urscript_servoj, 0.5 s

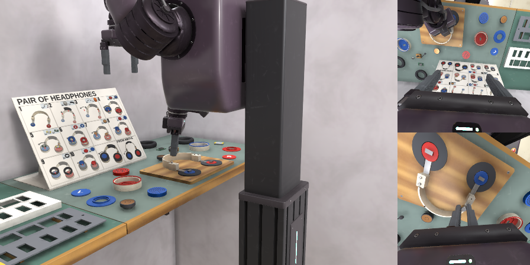R joints 91 50 -113 136 -70 -21 143, 313 -154 69, 11 5 -99, -50 87 -1, 13. L joints 147 -3 -124 91 -50 56 -172, 440 -57 341, 0 0 -100, 0 100 0, 110. Torso joints 785. Base. Camera -443 804 375, 55 -81 -20, -83 -56 -1
servoj([1.5940, 0.8724, -1.9742, 2.3777, -1.2203, -0.3745, 2.4879]) # right
rq_move(226) # right
servoj([2.5658, -0.0592, -2.1567, 1.5927, -0.8714, 0.9773, -3.0047]) # left
rq_move(0) # left
set_torso([0.785])
set_base([0.000, 0.000, 0.0000])

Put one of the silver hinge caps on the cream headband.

servoj([1.5804, 0.8254, -2.0026, 2.3574, -1.1886, -0.4019, 2.5055]) # right
rq_move(254) # right
servoj([2.5648, -0.0587, -2.1563, 1.5936, -0.8708, 0.9758, -3.0040]) # left
set_base([0.000, 0.000, -0.0003])
